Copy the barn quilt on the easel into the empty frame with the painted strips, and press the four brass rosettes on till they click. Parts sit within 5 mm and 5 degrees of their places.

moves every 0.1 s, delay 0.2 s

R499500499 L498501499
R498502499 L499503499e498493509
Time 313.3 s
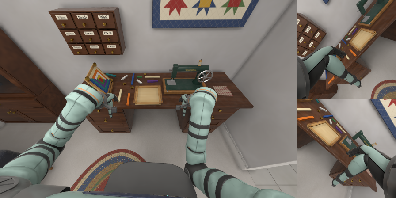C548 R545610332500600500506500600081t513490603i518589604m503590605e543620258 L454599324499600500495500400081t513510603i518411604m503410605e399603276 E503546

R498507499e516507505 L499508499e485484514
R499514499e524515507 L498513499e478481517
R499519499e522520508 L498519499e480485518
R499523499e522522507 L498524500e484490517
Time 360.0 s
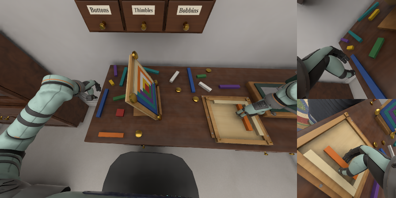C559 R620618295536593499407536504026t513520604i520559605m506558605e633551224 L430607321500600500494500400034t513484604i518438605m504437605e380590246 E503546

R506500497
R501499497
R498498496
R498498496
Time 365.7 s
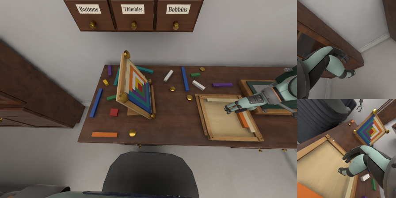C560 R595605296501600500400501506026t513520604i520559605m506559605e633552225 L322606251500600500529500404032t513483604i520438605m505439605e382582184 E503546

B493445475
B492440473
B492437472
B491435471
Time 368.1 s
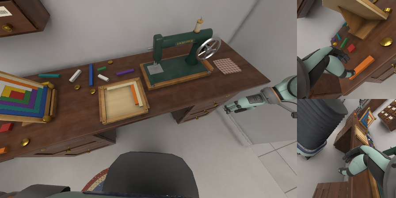C559 R594606296500600500400500505026t513520604i520559605m506559605e633553224 L321606251500600500529500404032t513483604i520438605m505439605e382582185 E503546

E587493
L500500499 E615490
E633489
E638488
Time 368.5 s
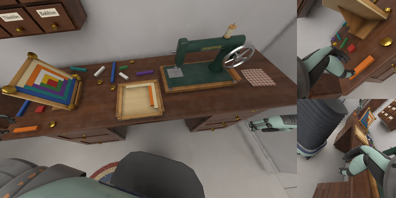C557 R607606270500600500405500530026t513520604i520559605m506559605e628553191 L331606294500600500505500400032t513483604i520438605m505439605e375582214 E518545

E630489
E609491
E577494
hold
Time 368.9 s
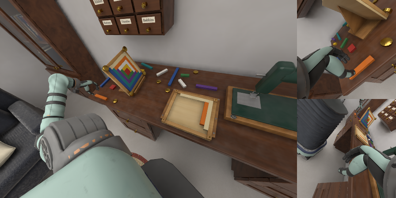C549 R611608203500600500437500577026t513520604i520559605m506559605e585555126 L394608375500600500449500414032t513483604i520438605m505439605e386584285 E551542

hold
hold
hold
hold
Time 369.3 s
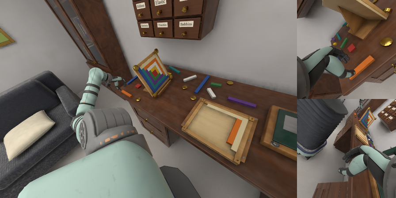C546 R603610181500600500454500589026t513520604i520559605m506559605e562556110 L425609393500600500433500426032t513483604i520438605m505439605e399586306 E563541

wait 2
L499506499
L500512499
L500517499500501500500
L500520499
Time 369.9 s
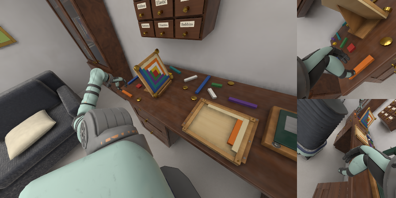C546 R603610180500600500454500589026t513520604i520559605m506559605e561556110 L426611393500600500433500426032t513483604i520438605m505439605e400586306 E563541

L500517499
L499511499
L499505500
hold
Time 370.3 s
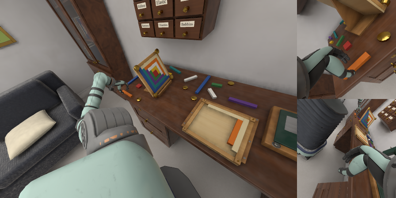C546 R603610180500600500454500589026t513520604i520559605m506559605e561556110 L426618393500600500432500427032t513483604i520438605m505439605e402590305 E563541

hold
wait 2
L501504498
L503508497
L502511497
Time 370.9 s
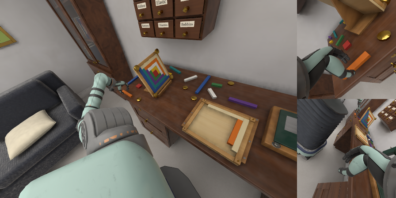C546 R603610180500600500454500589026t513520604i520559605m506559605e561556110 L426619393500600500432500427032t513483604i520438605m505439605e402590305 E563541

L501513498
L500511499
L499506499
L499503499
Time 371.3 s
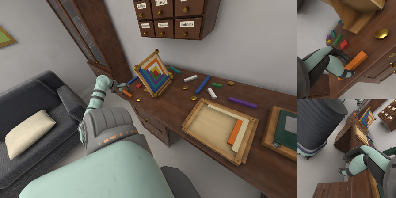C546 R603610180500600500454500589026t513520604i520559605m506559605e561556110 L427623392500600500432500427032t513483604i520438605m505439605e404593304 E563541

hold
hold
Lt500497500i500502500m500503500
Lt500492500i500508500m500506500
Lt500490500i500510500
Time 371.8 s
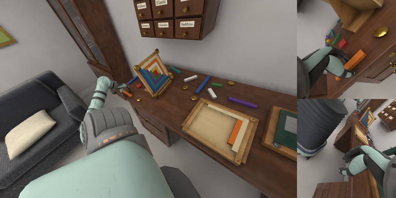C546 R603610180500600500454500589026t513520604i520559605m506559605e561556110 L428625392500600500432500427032t513483604i520438605m505439605e404594304 E563541

Lt500496500i500504500m500506500
Lt500497500i500505500m500506500
Li500501499m500502499
Lt501491498i499504499m500503498
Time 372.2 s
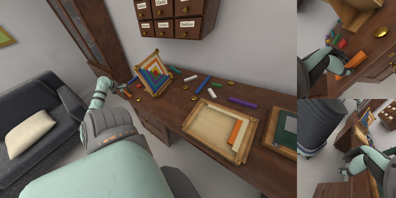C546 R603610180500600500454500589026t513520604i520559605m506559605e561556110 L427625392500600500432500427018t513476605i520445605m505445606e404594304 E563541

Lt502485495i499506498m500505497
Lt502484494
Lt501485495i499508498m499507497
Li499509498
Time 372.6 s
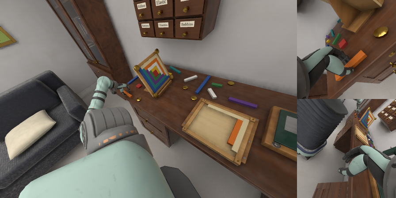C546 R603610180500600500454500589026t513520604i520559605m506559605e561556110 L427625392500600500432500427015t513474604i520446605m506446605e404594304 E563541

hold
hold
L500493498
L502485495e500497505
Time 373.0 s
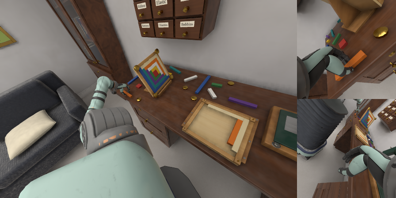C546 R603610180500600500454500589026t513520604i520559605m506559605e561556110 L427625392500600500432500427015t513474604i520447605m505446605e404594304 E563541

L509477487
L518472477
L526474468499502500500
L533480463498504500500
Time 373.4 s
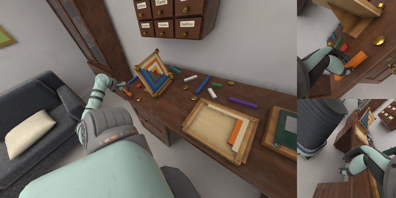C546 R603609180500600500454500589026t513520604i520559605m506559605e561556110 L432615386499600500432500427015t513474604i520447605m505446605e400591300 E563541

L538485461497505500500e494493496
L541489460497506500500e498495502
L544493462496508500500
L546495464495509500500
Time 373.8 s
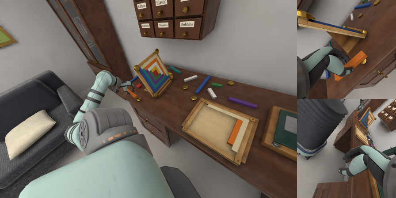C546 R603610180500600500454500589026t513520604i520559605m506559605e561556110 L446608372498600498428497431015t513474604i520447605m505446605e396588296 E563541

L548496467495509501500e505489530
L551497470495509501500e511491540
L553498474496508501500e517490549
L554499477496507500500e524489555
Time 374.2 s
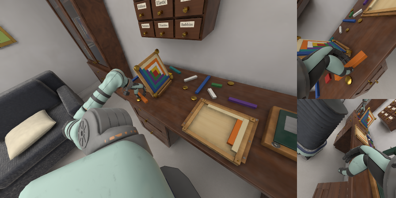C546 R603610180500600500454500589026t513520604i520559605m506559605e561557110 L468606357495600492420491441015t513474604i520447605m505446605e395584299 E563541

L554500479497506500500e532488558
L554500481498505500500e539487559
L554501483e547486558
L553501484499501499500e552486554
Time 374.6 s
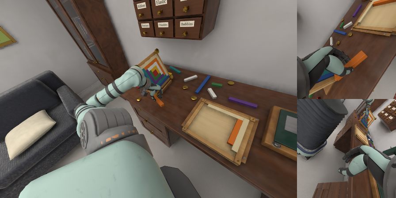C546 R603609180500600500454500589026t513520604i520559605m506559605e561556110 L492605347492599488415487449015t513474604i520447605m505446605e402579317 E563541

L551501485500500499500e556486548
L547502486501498498500e557487540
L542502487501496498500e556493532
L539502487502495498500e557503525
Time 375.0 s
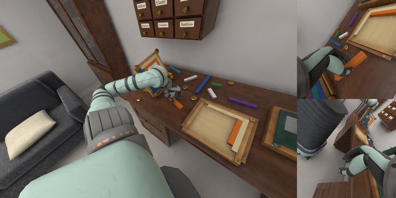C546 R603610180500600500454500589026t513520604i520559605m506559605e561556110 L515606340491599488414486450015t513474604i520447605m505446605e420573337 E563541

L540502485502495497500e560512518
L541503484502494497500e563521510
L543504481503492498500e568527503
L546505478504491497500e573530496
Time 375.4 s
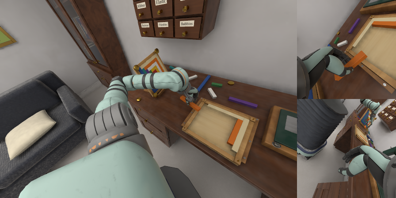C546 R602609180500600499454500589026t513520604i520559605m506559605e561556110 L533607333494599490418490443015t513474604i520447605m505446605e441571348 E563541

L547507476505491497500e573529489
L544510475505491498500e568526482
L537511477504492498500
L527513482503493498500
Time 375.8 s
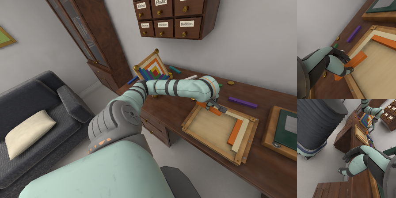C546 R602610180500600499454500589026t513520604i520559605m506559605e560556110 L556611323498600497428496431015t513474604i520447605m505446605e475584345 E563541

L515513489i498509497m500506499
L505510494501498499500
L500506498
hold
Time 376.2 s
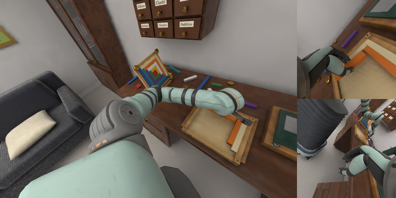C546 R602610180500600500454500589026t513520604i520559605m506559605e560556110 L565616318499600500432500426015t512474604i520447605m505446605e485589340 E563541

hold
hold
L498505499499500499500m500507497
L498511498
L498512498
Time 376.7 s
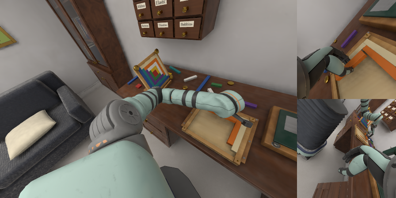C546 R602610180500600500454500589026t513520604i520559605m506559605e561556110 L565617318500600500433500426015t512474604i519447605m505446606e486590339 E563541

L499510499
L500508498
L500506498t501489497i499507498m500505498
L499503498t500496499i500502499m500502499
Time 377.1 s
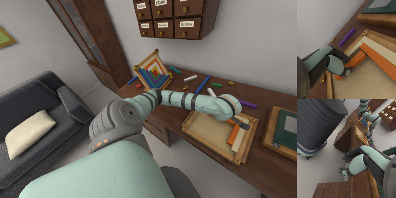C546 R602610180500600500454500589026t513520604i520559605m506559605e561556110 L565622318501600500433500426015t512474604i519447605m506446606e484592338 E563541

Lt500501500i500499500m500499500
Lt500501500i500498500
Lt500502500i500498500m500498500
Lt500502500i500498500m500497500
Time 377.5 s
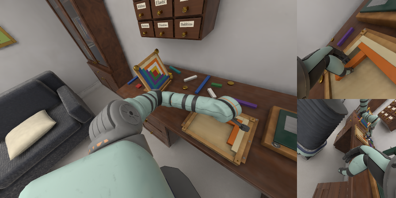C546 R602610180500600500454500589026t513520604i520559605m506559605e561556110 L566624317501600500433500426016t512475604i519446605m506446606e484593338 E563541

Lt500503500i500497500m500496500
Lm500496500
Lt500501500m500496500
Lm500496500
L498500500501500499500
